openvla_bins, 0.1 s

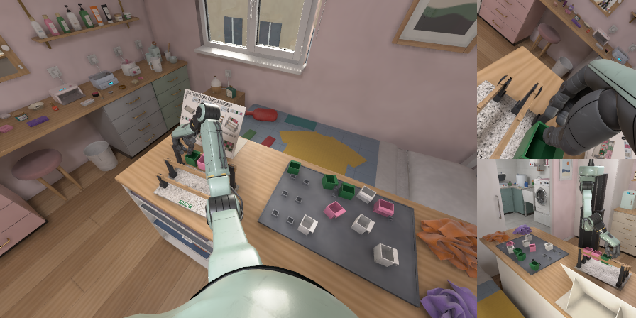R -239 -37 858, -5 66 75, -91 -34 24, 13, tips 19 40 149, 31 72 150, 8 72 150, -13 48 80. Base. Camera 804, 0 -68 -73

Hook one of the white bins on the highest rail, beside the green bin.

128 122 122 128 128 128 28 128 128 128 128 128 128 128 128 128 128 128 128 128 128 128
